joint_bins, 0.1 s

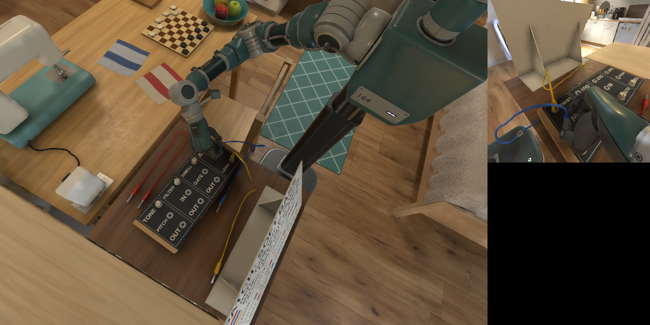R joints -23 44 21 101 96 -79 -31, 325 -298 72, -30 50 -81, 85 52 1, 2, tips 20 34 106, 19 58 108, 7 44 68, -9 40 60, -21 40 54. Torso joints 764. Base. Camera 616 -125 796, -38 -10 -92, -55 83 13

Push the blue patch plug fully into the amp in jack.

128 128 128 128 128 128 128 2 128 128 128 128 128 128 128 128 126 128 128 127 128 128 127 128 128 128 128
